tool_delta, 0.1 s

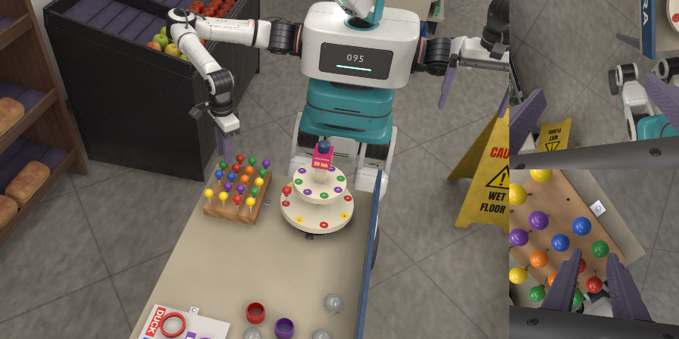R -91 936 1062, 1 100 0, -48 1 88, 33. L 530 673 943, 0 100 0, -97 0 25, 128. Base. Camera 1027, 0 68 73, 100 0 0

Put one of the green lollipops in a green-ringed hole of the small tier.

R504508512499501499500 L500500500500500500500 B500500500
